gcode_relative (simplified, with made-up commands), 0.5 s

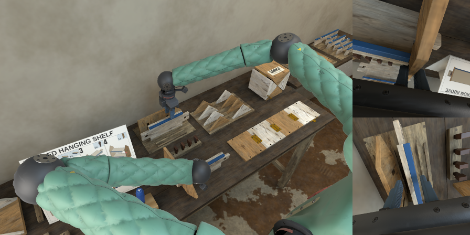R 882 -24 143, 0 -1 -100, -100 1 0, 38. L 605 102 104, 64 -1 -76, 0 100 -1, 12. Base. Camera 97 416 1045, 59 -36 -72, -54 -84 -3

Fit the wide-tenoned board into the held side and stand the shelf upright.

T1 G91 G1 X-0.4 Y0.4 Z-21.1 A0.4 B0.1 C0.0 S37.6
T2 G91 G1 X-0.3 Y-0.1 Z0.2 A0.0 B0.0 C0.0 S0.2
